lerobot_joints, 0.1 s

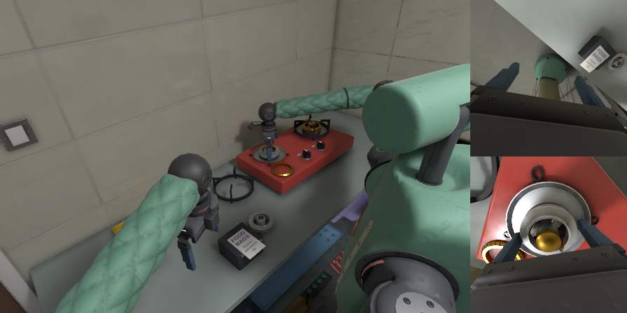R joints 63 90 -70 114 87 -84 3, 577 -618 109, -1 0 -100, 36 -93 0, 110. L joints 99 51 -78 138 108 -98 89, 486 145 319, 0 0 -100, 0 -100 0, 110. Torso joints 634. Base. Camera 193 521 863, 38 -75 -54, -91 -40 -7
{"right_j1.pos": 63.2, "right_j2.pos": 90.5, "right_j3.pos": -70.2, "right_j4.pos": 114.3, "right_j5.pos": 87.2, "right_j6.pos": -83.5, "right_j7.pos": 2.8, "right_grip.pos": 100, "left_j1.pos": 98.6, "left_j2.pos": 50.9, "left_j3.pos": -77.9, "left_j4.pos": 138.0, "left_j5.pos": 107.5, "left_j6.pos": -98.3, "left_j7.pos": 89.0, "left_grip.pos": 100, "t1.pos": 633.8, "forward.pos": 0.0, "left.pos": 0.0, "turn_left.pos": 0.0}

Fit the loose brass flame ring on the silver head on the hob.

{"right_j1.pos": 63.4, "right_j2.pos": 90.6, "right_j3.pos": -69.9, "right_j4.pos": 114.4, "right_j5.pos": 87.4, "right_j6.pos": -83.9, "right_j7.pos": 2.8, "right_grip.pos": 100, "left_j1.pos": 98.6, "left_j2.pos": 50.9, "left_j3.pos": -77.9, "left_j4.pos": 138.0, "left_j5.pos": 107.5, "left_j6.pos": -98.3, "left_j7.pos": 89.0, "left_grip.pos": 100, "t1.pos": 634.0, "forward.pos": 0.0, "left.pos": 0.0, "turn_left.pos": 0.0}
